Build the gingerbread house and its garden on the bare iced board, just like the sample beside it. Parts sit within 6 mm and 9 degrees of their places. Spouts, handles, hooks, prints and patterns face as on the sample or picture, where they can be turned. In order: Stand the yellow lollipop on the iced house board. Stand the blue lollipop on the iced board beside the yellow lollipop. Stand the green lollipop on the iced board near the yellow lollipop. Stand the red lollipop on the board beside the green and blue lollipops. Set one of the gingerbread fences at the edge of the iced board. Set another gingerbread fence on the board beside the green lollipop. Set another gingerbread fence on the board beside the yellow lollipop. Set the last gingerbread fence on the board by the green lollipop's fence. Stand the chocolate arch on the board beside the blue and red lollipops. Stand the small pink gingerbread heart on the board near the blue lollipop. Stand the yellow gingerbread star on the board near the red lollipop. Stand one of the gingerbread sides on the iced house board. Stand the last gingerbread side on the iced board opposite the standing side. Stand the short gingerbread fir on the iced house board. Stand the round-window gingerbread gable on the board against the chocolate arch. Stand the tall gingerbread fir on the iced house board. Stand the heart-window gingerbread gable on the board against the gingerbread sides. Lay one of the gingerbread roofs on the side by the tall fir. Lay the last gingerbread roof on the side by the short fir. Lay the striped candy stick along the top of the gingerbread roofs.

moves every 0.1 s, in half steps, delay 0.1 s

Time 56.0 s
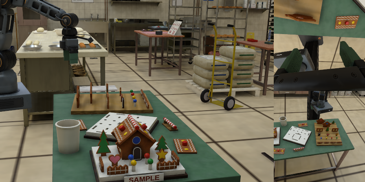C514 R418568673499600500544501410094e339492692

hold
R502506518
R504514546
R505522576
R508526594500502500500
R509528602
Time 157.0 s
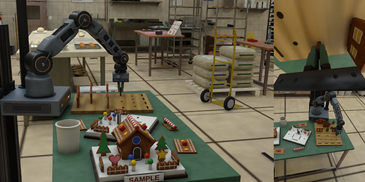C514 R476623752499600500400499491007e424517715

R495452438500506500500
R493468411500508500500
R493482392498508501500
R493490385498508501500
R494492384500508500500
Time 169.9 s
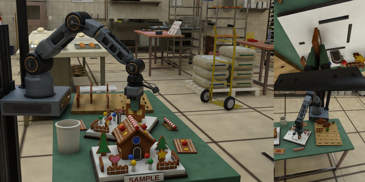C514 R497615630500600500471500404007e432518657

R500518500
R500518500
R500516500
R500510500
hold
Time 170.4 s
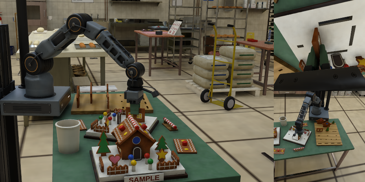C514 R497620630500600500471500404007e433520657

hold
R500502500500500500512
hold
hold
hold
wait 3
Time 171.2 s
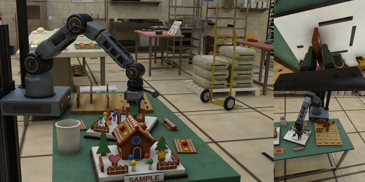C514 R497620630500600500471500404019e433520657

hold
hold
hold
R500472500
R497446502500502500500
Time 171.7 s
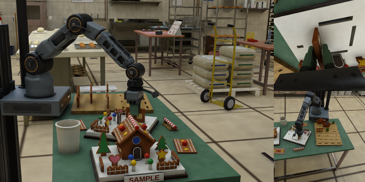C514 R497620630500600500471500404019e433520657

R483432514500510500500
R467440529500520500500
R454460546500530500500
R441482556500536500500
R440496562500538500500
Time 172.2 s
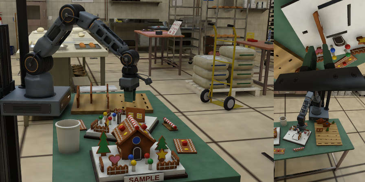C514 R489606637500600500456500410019e424510662

R442502565501540502500
R446504567501540502500
R450504569500540500500
R454504572502540499500
R460504573503540501500
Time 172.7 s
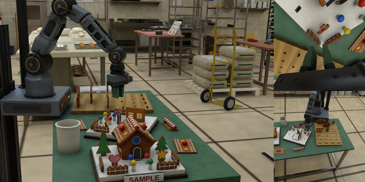C514 R475606655500600499427500432019e414501670

R464504575501540502500
R466502578500540500500
R470502581502540499500
R474504583503540501500
R477504585503540501500
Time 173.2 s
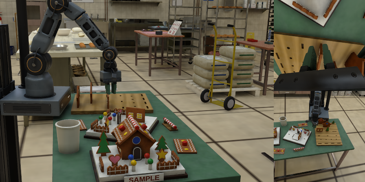C514 R466607675500600500407500463019e407497678

R481506583501538502500
R484514569500532500500
R488522551500524500500
R495518528502514499500
hold
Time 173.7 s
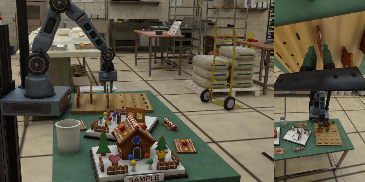C514 R461611693500600499400500490019e406496684

hold
hold
hold
hold
R500512500501498502495
R499528503
